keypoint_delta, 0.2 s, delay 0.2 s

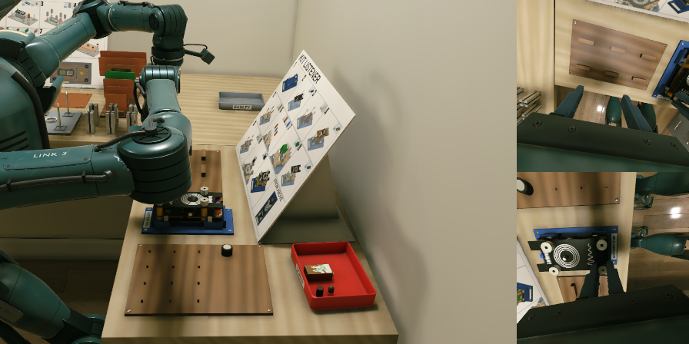R -153 520 920, 0 100 1, -96 0 -27, 15. L -168 453 1123, 0 100 0, 8 0 -100, 68. Base. Camera 584, 3 46 89, 100 -7 0

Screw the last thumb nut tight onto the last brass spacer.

R498500500491500471512500529 L500500500 B500500500
